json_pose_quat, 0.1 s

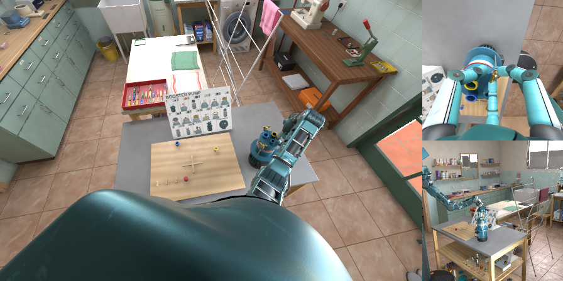R 638 -16 280, 0 1 -100, -95 -33 0, 25, tips 0 -20 153, 16 9 150, -21 12 154. Base. Head 34 57. Camera 89 37 934, 45 31 -84, 56 -83 0
{"arm": {"position": [0.638, -0.016, 0.280], "rotation": [0.004, -0.814, 0.581, 0.002], "gripper": 0.025, "thumb": [0.000, -0.020, 0.153], "index": [0.016, 0.009, 0.150], "middle": [-0.021, 0.012, 0.154]}, "base": [0.000, 0.000, 0.000], "head": [0.600, 0.999]}

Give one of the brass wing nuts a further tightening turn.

{"arm": {"position": [0.637, -0.015, 0.280], "rotation": [0.003, -0.809, 0.588, 0.001], "gripper": 0.010, "thumb": [0.000, -0.021, 0.153], "index": [0.025, 0.014, 0.154], "middle": [-0.002, 0.001, 0.144]}}
